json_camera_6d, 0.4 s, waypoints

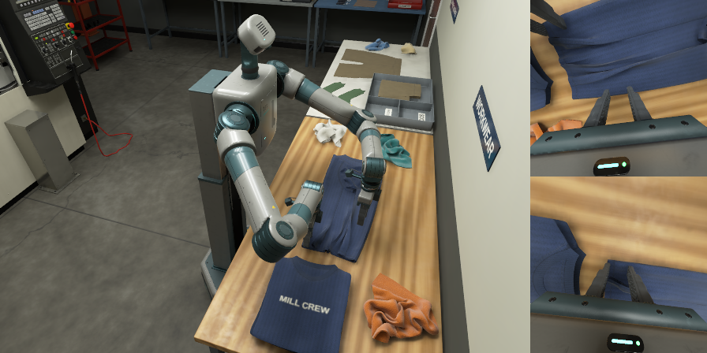R 172 253 1415, 1 77 63, 33 -60 73, 41. L 388 167 1405, 2 77 64, 45 -58 68, 41. Base. Camera 1941, -2 -77 -63
{"right": {"position": [0.172, 0.253, 1.415], "rotation": [-0.945, -0.195, 0.261, 0.326, -0.602, 0.729], "gripper": 0.041}, "left": {"position": [0.388, 0.167, 1.405], "rotation": [-0.893, -0.276, 0.356, 0.449, -0.578, 0.681], "gripper": 0.041}, "base": [0.000, 0.000, 0.000]}

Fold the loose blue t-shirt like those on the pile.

{"right": {"position": [0.172, 0.253, 1.415], "rotation": [-0.945, -0.194, 0.262, 0.326, -0.602, 0.729], "gripper": 0.041}, "left": {"position": [0.359, 0.248, 1.355], "rotation": [-0.878, -0.288, 0.383, 0.478, -0.566, 0.672], "gripper": 0.041}, "base": [0.000, 0.000, 0.000]}
